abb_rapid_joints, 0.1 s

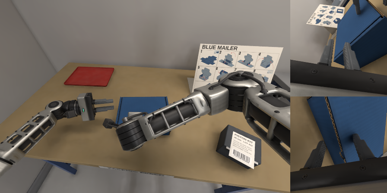R joints 75 6 -108 113 36 -93 25, 372 32 89, 58 0 -82, 82 -1 58, 60. L joints 16 41 -24 85 130 -62 -161, 456 152 129, 22 -97 -10, -37 1 -93, 22. Torso joints 472. Base. Head 0 46. Camera 121 0 527, 70 0 -72, 0 -100 0
T_ROB_R: MoveAbsJ [75.2,6.1,-107.9,112.9,36.0,-92.7,24.8], vmax, fine, tool0;
T_ROB_R: g_MoveTo 59.6;
T_ROB_L: MoveAbsJ [15.6,41.0,-24.5,84.6,129.8,-62.2,-161.4], vmax, fine, tool0;
T_ROB_L: g_MoveTo 22.0;
Set_torso [472.3];
Set_base [0.0,0.0,0.0];
Set_head [0.0,45.9];

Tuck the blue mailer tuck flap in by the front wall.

T_ROB_R: MoveAbsJ [75.8,6.2,-107.2,113.6,36.8,-93.3,24.6], vmax, fine, tool0;
T_ROB_L: MoveAbsJ [16.2,41.4,-25.2,85.1,129.0,-60.8,-159.3], vmax, fine, tool0;
Set_base [0.1,0.1,0.0];
